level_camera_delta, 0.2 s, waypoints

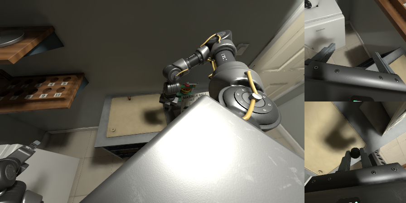R 103 608 385, -1 100 0, 94 1 -35, 27. L -547 475 67, -61 69 38, 54 0 84, 110. Base. Head -41 54. Camera 812, 0 81 59, 100 0 0

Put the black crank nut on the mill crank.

R526483550500506499489 L500500500
